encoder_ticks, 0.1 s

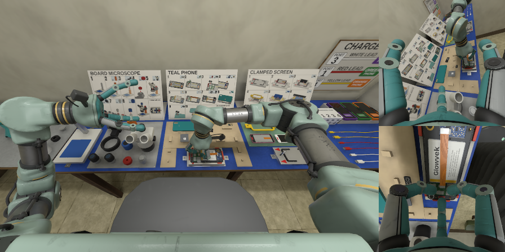R joints 79 22 -95 112 -135 102 85, 409 -48 53, -1 1 -100, -91 42 1, 22, tips 0 -19 133, 16 10 133, -16 9 133. L joints 26 41 10 133 -106 91 -129, 405 169 331, 36 -90 -26, -92 -38 3, 142, tips 0 82 147, 71 -41 147, -71 -41 147. Torso joints 331. Base. Head 0 49. Camera 103 1 599, 66 0 -75, 0 -100 0
2946,2303,962,3327,515,3204,3011,22,0,-19,133,16,10,133,-16,9,133,2342,2516,2165,3566,843,3083,584,142,0,82,147,71,-41,147,-71,-41,147,331,0,0,2048,2047,2602

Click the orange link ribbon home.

2926,2283,956,3307,489,3206,3055,26,0,-21,133,18,11,133,-19,10,133,2342,2516,2166,3566,843,3083,583,142,0,82,147,71,-41,147,-71,-41,147,331,0,0,2048,2045,2601
